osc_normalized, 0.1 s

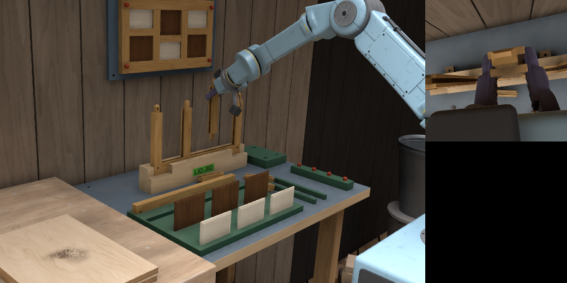R 833 -47 231, 80 0 -60, 0 -100 0, 25. Base. Camera -202 987 511, 67 -68 -28, -70 -71 5

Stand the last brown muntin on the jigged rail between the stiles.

[0.000, 0.002, -0.074, 0.000, 0.000, 0.000, 1.00, 0.000, 0.000, 0.000]
